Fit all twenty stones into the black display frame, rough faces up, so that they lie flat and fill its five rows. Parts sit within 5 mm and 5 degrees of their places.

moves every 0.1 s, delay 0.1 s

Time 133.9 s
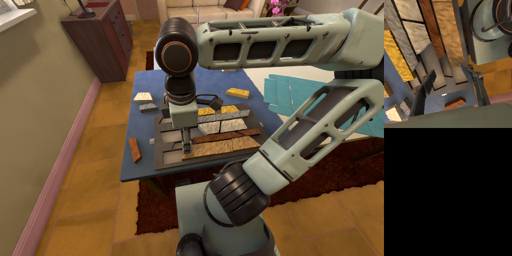C553 R489591311499600500516500401077e577524306

R456500550501503501500e454483518
R456499550502503501500e453488519
R456499549502503501500e454495521
R455499550502503501500e453502525
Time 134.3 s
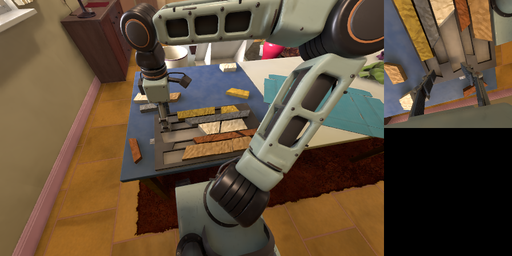C553 R471591332500600499512499401077e556517314

R456500550502502501500e454508527
R457499550502502501500e456517531
R457499550501503502500e455524531
R461501544e459531531
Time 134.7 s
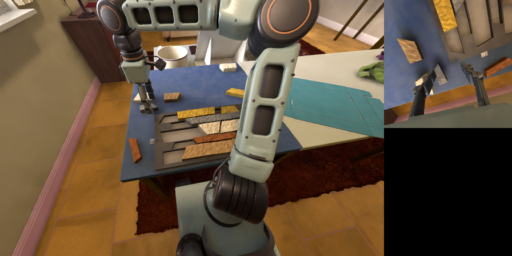C553 R452590354500600500508500400077e535521327

R476501527502501501500e477538533
R492501510502501501500e495526521
Re502509507
R500499500
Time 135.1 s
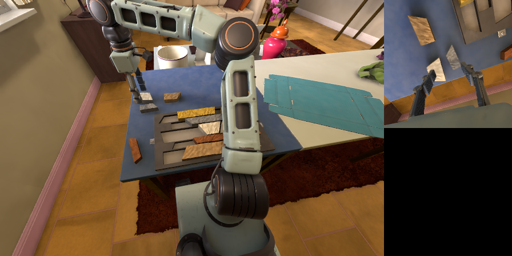C553 R441591366500600500505500400077e524534339

hold
hold
hold
R495500508499501505500
R489500517499501512500
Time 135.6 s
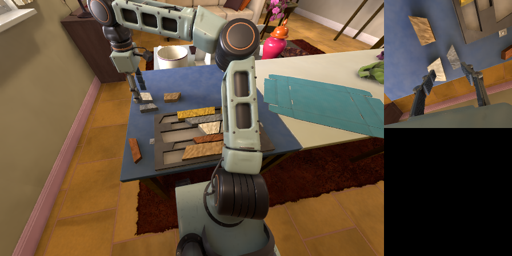C553 R441590366499600501505501400077e524535339

R485502524499501517500
R484503526498502519500
R488507520499501515500
R493510511500501509500
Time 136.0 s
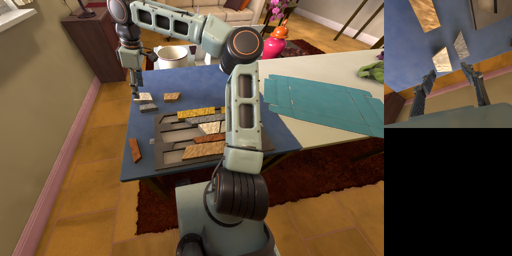C553 R435591376477597499503500400077e531541343

R497509504
R499506501
R500503499
hold
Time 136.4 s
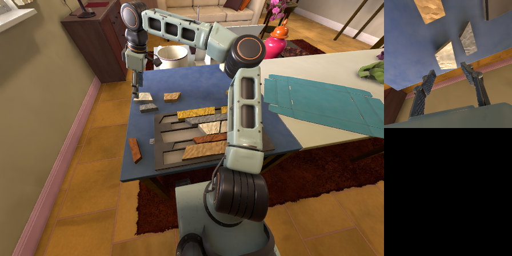C553 R433595379469595499502500400077e534544345

hold
hold
R498507500500499500492
R496513500500499500490
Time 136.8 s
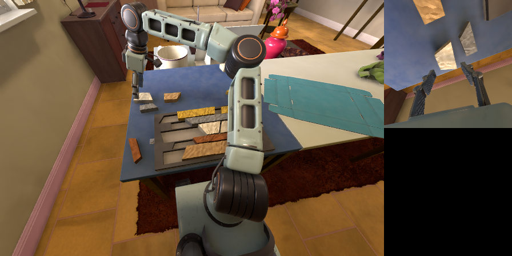C553 R433595379469595499502500400077e534544345

R495515500
R496512500500500500495
R497509500
R498505500
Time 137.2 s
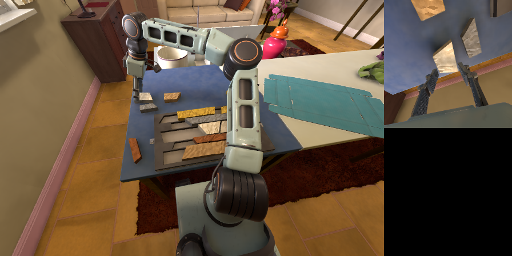C553 R432601379469595499502500400061e533546346

R499502500
hold
R500500500500500500480
hold
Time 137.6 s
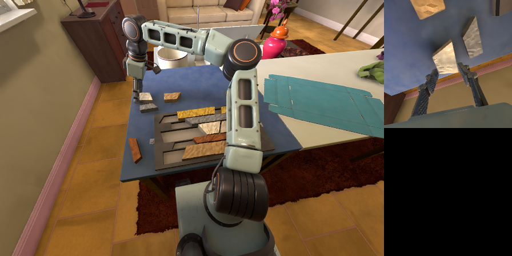C553 R431602379469595499503500400060e533547346

hold
hold
hold
hold
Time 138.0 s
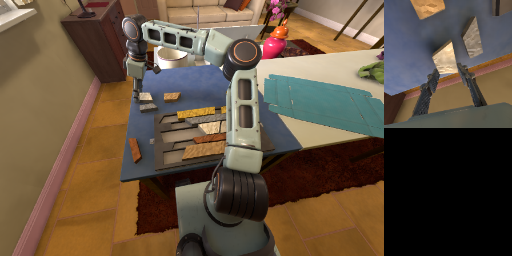C553 R431602379469595499503500400054e533547346

hold
hold
R500490500e499500500
R502479498
R509469491
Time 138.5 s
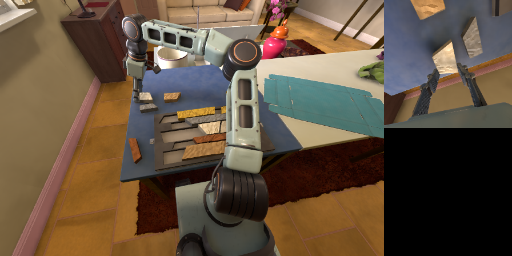C553 R431601379469595499503500400054e533547346

R519464483500499500500
R534474470500498500500
R545490460500497500500e551491483
R550498456500496500500e555497481
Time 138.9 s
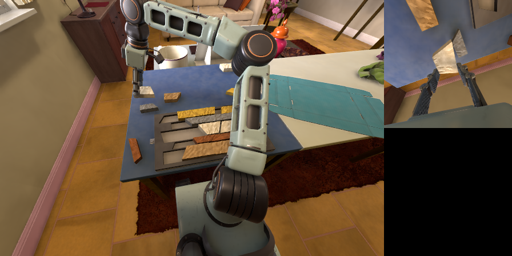C553 R440588371469595499504500400054e542540341

R550500455499496499500e552500479
R550500454498496499500e550503476
R550500454498496499500e549506474
R551500455499496499500e547510472
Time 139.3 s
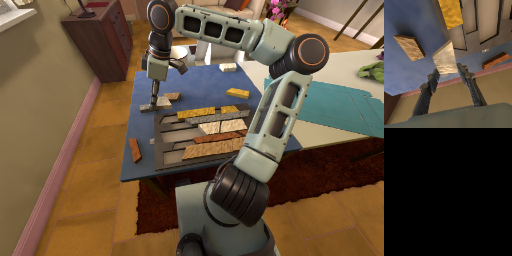C553 R461588351468595499509501400054e566540331

R550500455499496499500e545514471
R547501457499496499500e541517471
R543503461499496499500
R532508472499497499500e526510472
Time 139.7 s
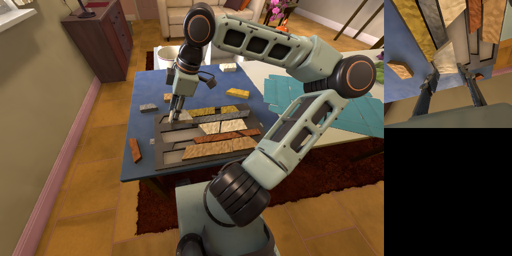C553 R482588332468595497514502401054e587546318

R520511482e518503475
R509510491e509499485
R503506497499499499500
R501503500
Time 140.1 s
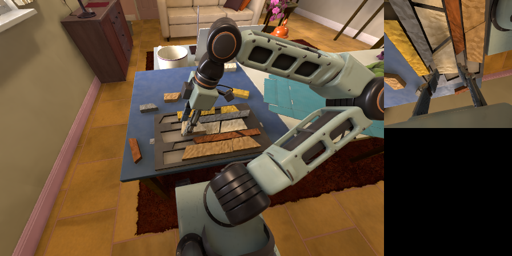C553 R492592323469595496516502401054e596549307

hold
hold
R500505500499500501500e502501496
R501510500e504500493
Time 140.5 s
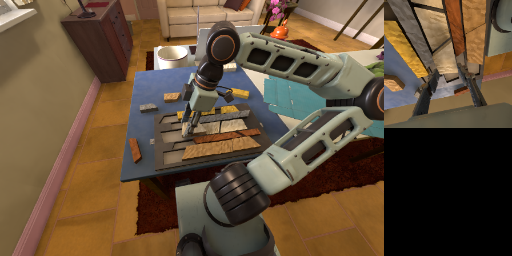C553 R492593323470595495517501402054e596549307

R502510501e504497491
R502507501e502494491
R502505500e502497494
R502505500
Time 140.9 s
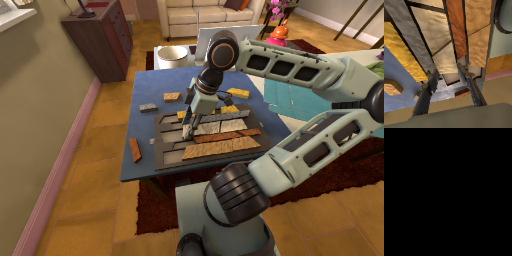C553 R493597323469595494517500402054e597548304

R501504500
R500502500
hold
R501500501
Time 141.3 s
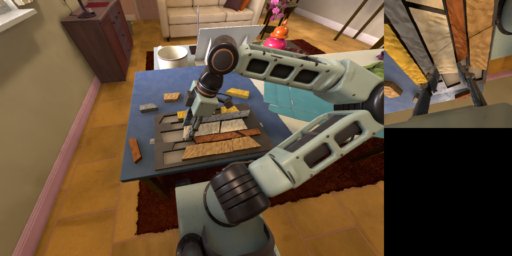C553 R493599323469595495517500402054e598548303

hold
R500500500
R500501500500500500510
R500501500500500500509
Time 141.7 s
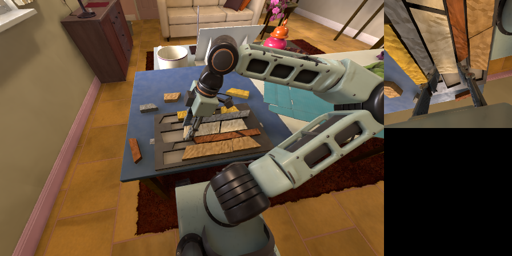C553 R493599323469595495517500402054e598548303

hold
hold
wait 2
Re499492492
Re496475477
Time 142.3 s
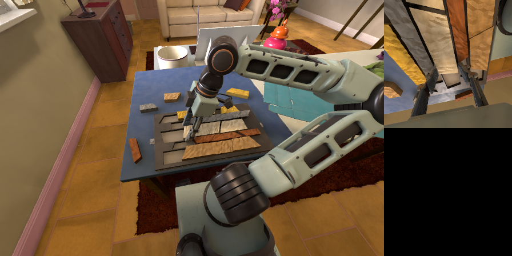C553 R493599323469595495517500402063e598548303

R500500499e492463467
Re488461464
Re485463464
Re482466466
